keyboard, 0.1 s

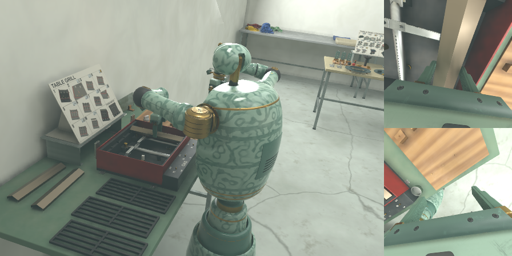R 204 685 1914, -1 100 1, 61 0 79, 110. L -105 831 1701, 0 100 -1, 30 1 95, 56. Base. Camera 925, 4 42 91, 100 -10 0

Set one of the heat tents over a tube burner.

L> f1 x10
